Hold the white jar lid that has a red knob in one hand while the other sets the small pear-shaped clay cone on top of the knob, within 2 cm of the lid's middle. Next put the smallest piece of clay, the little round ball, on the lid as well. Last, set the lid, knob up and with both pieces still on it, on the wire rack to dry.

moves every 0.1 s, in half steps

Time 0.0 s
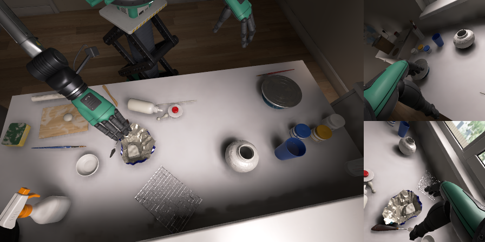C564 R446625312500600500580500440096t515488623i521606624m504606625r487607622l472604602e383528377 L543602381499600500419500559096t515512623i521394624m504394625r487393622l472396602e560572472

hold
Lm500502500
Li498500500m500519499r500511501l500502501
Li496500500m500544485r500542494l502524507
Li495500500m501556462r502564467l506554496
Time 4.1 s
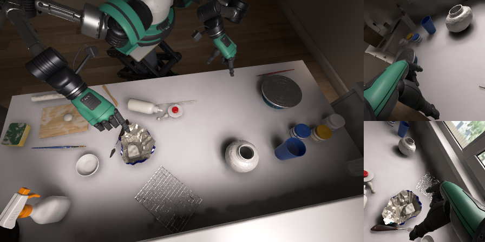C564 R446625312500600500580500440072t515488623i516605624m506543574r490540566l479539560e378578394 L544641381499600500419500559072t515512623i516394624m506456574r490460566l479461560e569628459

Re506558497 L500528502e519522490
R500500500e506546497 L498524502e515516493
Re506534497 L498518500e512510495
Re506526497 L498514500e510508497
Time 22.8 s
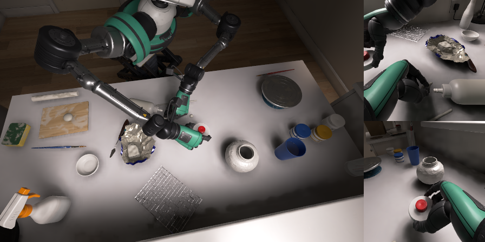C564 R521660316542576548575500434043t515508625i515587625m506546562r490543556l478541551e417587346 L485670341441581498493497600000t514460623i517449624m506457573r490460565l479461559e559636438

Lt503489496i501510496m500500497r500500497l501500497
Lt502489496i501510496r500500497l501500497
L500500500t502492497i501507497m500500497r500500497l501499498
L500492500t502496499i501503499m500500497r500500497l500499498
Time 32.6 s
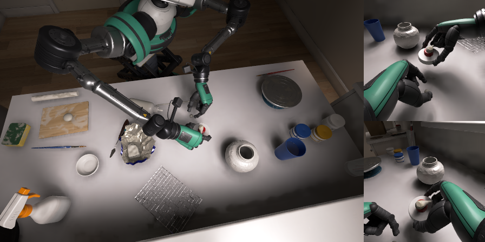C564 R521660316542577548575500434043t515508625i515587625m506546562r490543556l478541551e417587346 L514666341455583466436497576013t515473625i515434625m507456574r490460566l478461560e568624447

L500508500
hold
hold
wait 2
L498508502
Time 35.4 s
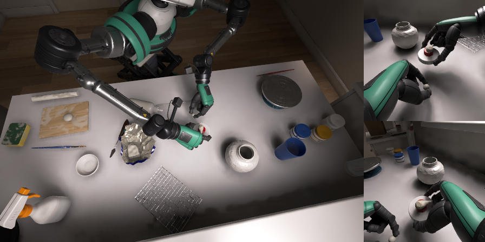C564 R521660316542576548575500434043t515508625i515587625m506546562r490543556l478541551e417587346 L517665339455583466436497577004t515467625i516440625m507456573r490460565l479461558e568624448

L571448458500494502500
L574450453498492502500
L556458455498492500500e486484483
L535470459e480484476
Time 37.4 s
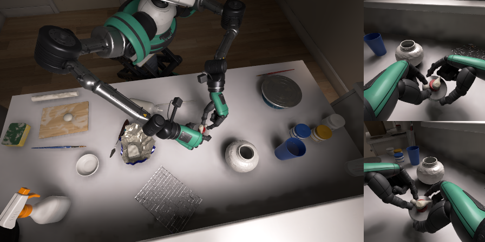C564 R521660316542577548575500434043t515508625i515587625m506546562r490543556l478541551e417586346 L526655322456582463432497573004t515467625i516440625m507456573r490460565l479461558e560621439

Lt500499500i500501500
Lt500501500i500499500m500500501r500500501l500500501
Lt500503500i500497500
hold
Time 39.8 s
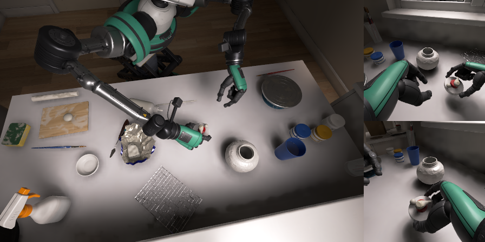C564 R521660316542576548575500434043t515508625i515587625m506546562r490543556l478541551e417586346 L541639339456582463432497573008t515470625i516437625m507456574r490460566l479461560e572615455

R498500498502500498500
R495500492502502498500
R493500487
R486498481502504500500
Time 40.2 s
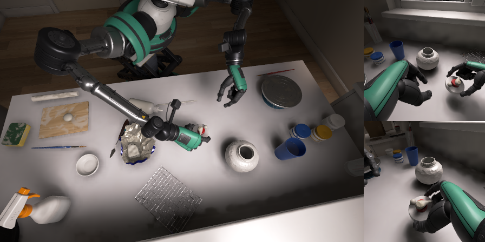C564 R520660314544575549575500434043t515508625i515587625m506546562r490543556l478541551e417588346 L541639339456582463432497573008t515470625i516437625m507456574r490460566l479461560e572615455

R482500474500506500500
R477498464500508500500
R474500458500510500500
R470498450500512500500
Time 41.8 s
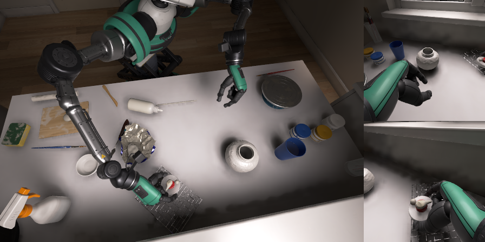C564 R489663264557578528545499411043t515508625i515587625m506546562r490543556l478541551e414597342 L541639339456582463432497573008t515470625i516437625m507456574r490460566l479461560e572615455

R481508470500508500500
R486506477500506500500
R491506487
R495504494502502498500
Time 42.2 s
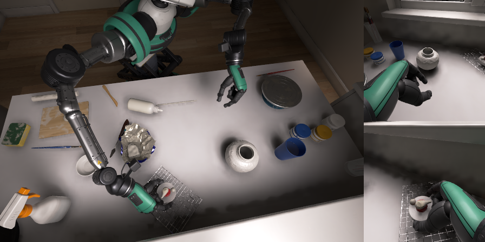C564 R486665259558578525541499409043t515508625i515587625m506546562r490543556l478541551e415599340 L541639339456582463432497573008t515470625i516437625m507456574r490460566l479461560e572615455

R498502496
hold
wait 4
R500498502
hold
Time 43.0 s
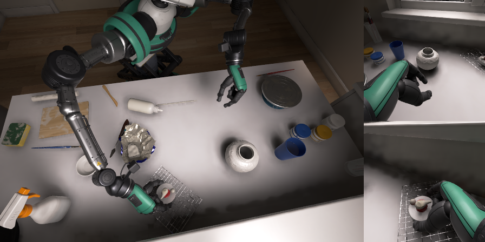C564 R486665259559577526541500409043t515508625i515587625m506546562r490543556l478541551e415600340 L541639339456582463432497573008t515470625i516437625m507456574r490460566l479461560e572615455

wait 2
R498500500502500500500
R498502500
R500506500
R500508500
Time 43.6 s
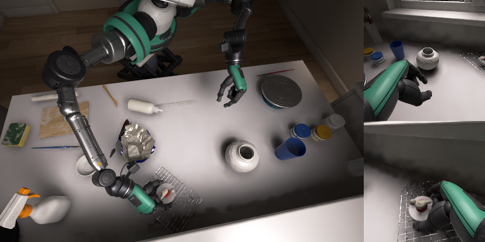C564 R486666259559577526541500409043t515508625i515587625m506546562r490543556l478541551e415600339 L541639339456582463432497573008t515470625i516437625m507456574r490460566l479461560e572615455

R500506500
R500506502
R500506502
R500506500
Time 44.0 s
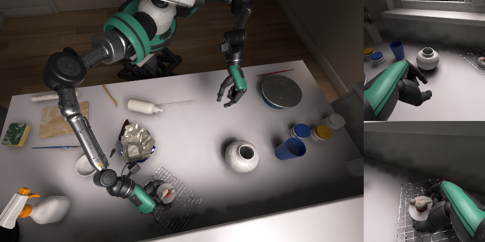C564 R486668259559577526541500409043t515508625i515587625m506546562r490543556l478541551e415601339 L541639339456582463432497573008t515470625i516437625m507456574r490460566l479461560e572615455

R500506500
R498508500
R500498500
hold
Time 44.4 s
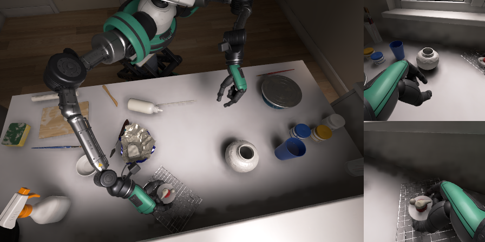C564 R486668259559577526541500409043t516508625i516587625m506546562r490543556l478541551e415602339 L541639339456582463432497573008t515470625i516437625m507456574r490460566l479461560e572615455

R500498502
hold
hold
hold
R498500498t501505500i500496500
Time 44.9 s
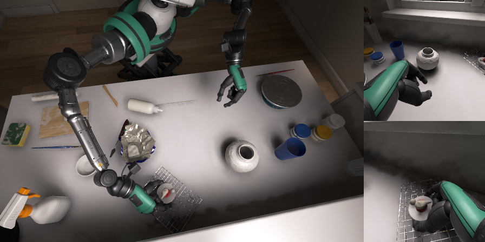C564 R486668259559577526540500409043t516508625i515587625m506546562r490543556l478541551e415601339 L541639339456582463432497573008t515470625i516437625m507456574r490460566l479461560e572615455

R496498498t500501500i501500500
R492498497t500499500i500501500
R488494495t500498500i500501500
R485484493t500497500i500502500
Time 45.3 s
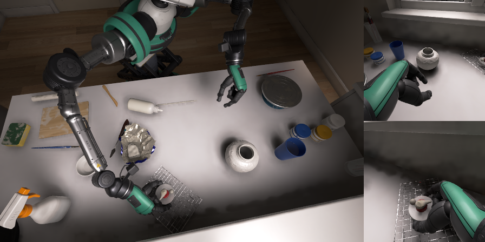C564 R484668258559577526541500409046t516506625i515589625m506546562r490543556l478541551e415602339 L541639339456582463432497573008t515470625i516437625m507456574r490460566l479461560e572615455

R483472493t500497500i500503500
R483462493t500492500i500507500m500499504r500498504l500500502
R481452494m500499506r500499504l500499503
R476434500t499495500r500498507l501498506
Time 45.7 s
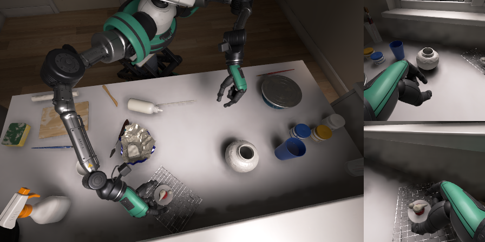C564 R480660256559577526540500409055t516499625i515595625m506544566r490542559l478541553e415598341 L541639339456582463432497573008t515470625i516437625m507456574r490460566l479461560e572615455

R471418513m500500506
R470414527m500500505r500500504l500500503
R473422535m500499505r500500502l500500502
R479442530r500500502l500500502
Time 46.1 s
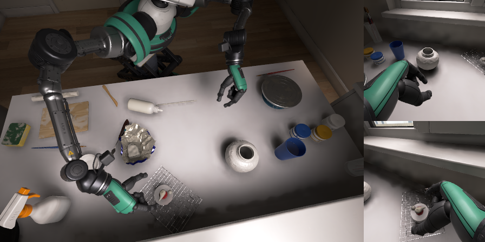C564 R474643261559577526540500408057t515498625i515596625m506544572r490541564l478540557e412588348 L541639339456582463432497573008t515470625i516437625m507456574r490460566l479461560e572615455

R486462519
R493484511m500500501
Rr500499501
hold
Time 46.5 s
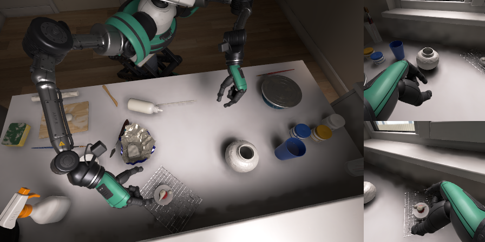C564 R472638264559577526540500408057t515498625i515596625m506543574r490541565l478539559e410585352 L541639339456582463432497573008t515470625i516437625m507456574r490460566l479461560e572615455

R500498500
hold
Rl500500501
hold
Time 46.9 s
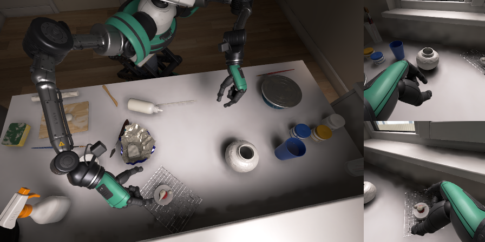C564 R472638264559577526540500409057t515498625i515596625m506544574r490540566l478539559e411585352 L541639339456582463432497573008t515470625i516437625m507456574r490460566l479461560e572615455

hold
hold
hold
hold
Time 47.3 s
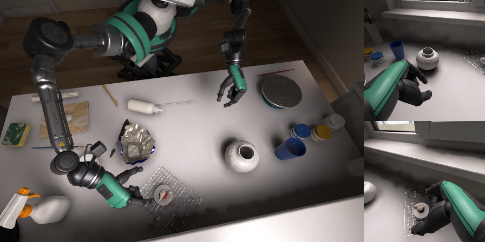C564 R472638264559577526540500409057t515498625i515596625m506544574r490540566l478539560e411585352 L541639339456582463432497573008t515470625i516437625m507456574r490460566l479461560e572615455

done
